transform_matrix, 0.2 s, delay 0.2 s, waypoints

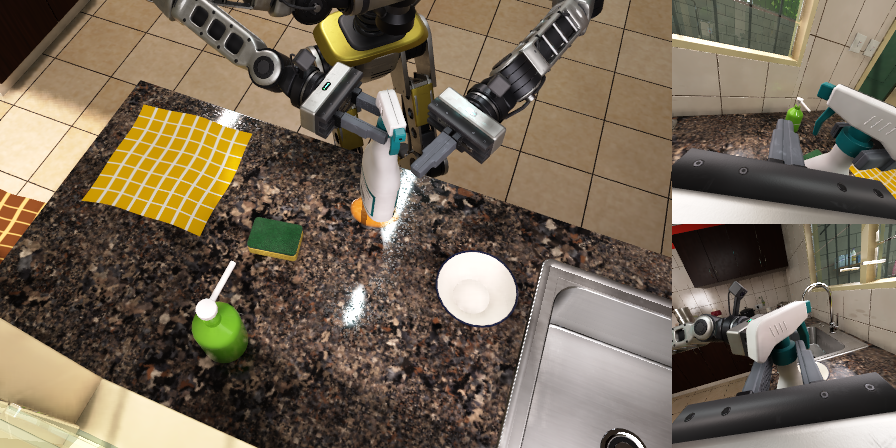R 478 -258 295, 81 58 -1, 58 -81 0, 32. L 559 -240 284, 34 -92 -18, -94 -34 -1, 0. Camera 921 -533 947, -43 19 -88, 39 92 1
right matrix: 0.004 0.585 0.811 0.478 0.008 -0.811 0.585 -0.258 1.000 0.004 -0.007 0.295; gripper: 0.032
left matrix: 0.056 -0.939 0.339 0.559 -0.171 -0.343 -0.924 -0.240 0.984 -0.006 -0.180 0.284; gripper: 0.000

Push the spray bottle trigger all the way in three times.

right matrix: 0.001 0.592 0.806 0.478 0.014 -0.806 0.592 -0.251 1.000 0.011 -0.009 0.295; gripper: 0.000
left matrix: 0.055 -0.938 0.342 0.559 -0.168 -0.346 -0.923 -0.240 0.984 -0.007 -0.177 0.285
